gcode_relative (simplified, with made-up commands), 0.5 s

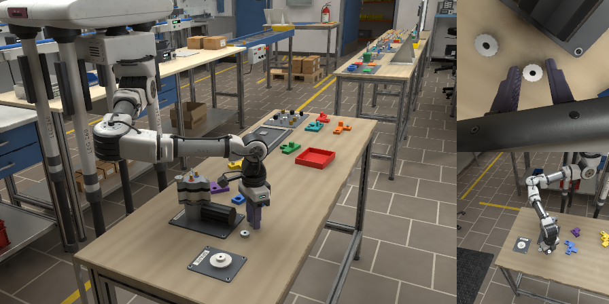R 738 -28 17, -1 -1 -100, -87 49 0, 33. Base. Camera 1315 -788 628, -60 70 -39, 76 64 -4

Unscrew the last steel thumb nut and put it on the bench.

G91 G1 X-17.6 Y-10.6 Z83.5 A0.3 B-0.4 C-30.9 S32.2
